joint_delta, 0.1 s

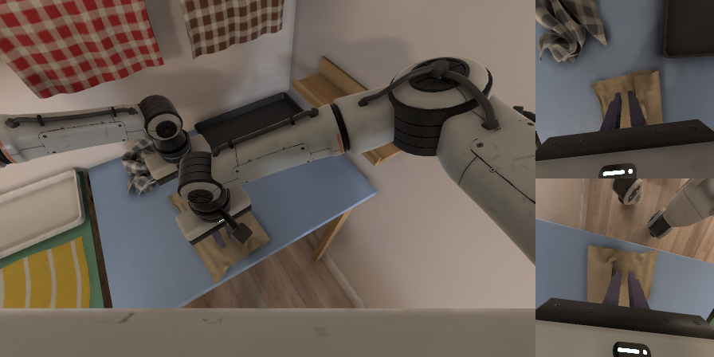R joints 84 -8 -112 87 85 -68 62, 336 98 26, 0 0 -100, -57 82 0, 16. L joints 75 39 -97 95 76 -74 -87, 467 190 26, 2 0 -100, 57 -82 1, 16. Torso joints 373. Base. Head 0 56. Camera 141 0 570, 56 0 -83, 0 -100 0

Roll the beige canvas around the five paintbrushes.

R497491501494498499504500 L498512499510498502499500 B500500500
